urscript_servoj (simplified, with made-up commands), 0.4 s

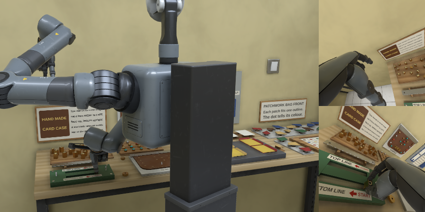R joints 76 6 -103 106 47 -115 162, 388 92 47, 19 -8 -98, 75 -63 19, 5, tips 16 31 123, 25 60 125, 6 45 63, -14 43 56. L joints 62 69 -28 119 69 -97 54, 570 207 414, 0 0 -100, -100 0 0, 71, tips 17 13 122, 29 -105 124, 6 -44 75, -13 -40 67. Torso joints 717. Base. Camera -787 705 578, 77 -61 -21, -62 -78 0
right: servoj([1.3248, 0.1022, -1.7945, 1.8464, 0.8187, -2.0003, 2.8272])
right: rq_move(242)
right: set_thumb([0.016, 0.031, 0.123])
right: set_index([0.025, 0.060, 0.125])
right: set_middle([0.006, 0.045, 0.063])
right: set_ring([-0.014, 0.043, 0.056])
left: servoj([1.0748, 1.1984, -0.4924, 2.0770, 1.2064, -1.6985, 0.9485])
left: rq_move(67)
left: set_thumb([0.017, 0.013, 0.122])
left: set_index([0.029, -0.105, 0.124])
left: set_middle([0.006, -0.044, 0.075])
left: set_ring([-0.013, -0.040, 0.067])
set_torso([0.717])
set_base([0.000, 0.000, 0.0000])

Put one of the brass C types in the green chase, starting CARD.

right: servoj([1.3157, 0.1016, -1.7951, 1.8433, 0.8178, -1.9906, 2.8253])
right: rq_move(255)
right: set_thumb([0.019, 0.041, 0.121])
right: set_index([0.024, 0.051, 0.122])
right: set_ring([-0.013, 0.043, 0.056])
left: set_index([0.029, -0.105, 0.123])
left: set_middle([0.006, -0.044, 0.076])
set_base([0.000, 0.000, -0.0001])
